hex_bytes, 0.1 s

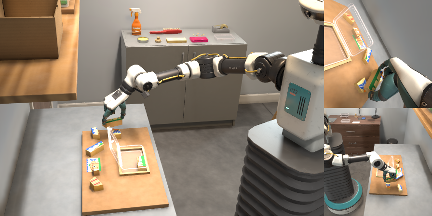R -180 838 1424, -12 98 15, -81 -1 -59, 49, tips 15 3 124, 15 91 126, 6 44 67, -10 41 60, -22 40 55. Base. Camera 952, 2 48 88, 100 -4 0

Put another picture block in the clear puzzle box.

85881E7D67D4807725A4B7F38057FD8097F48018008007F48018117F27FC8007F3800800800
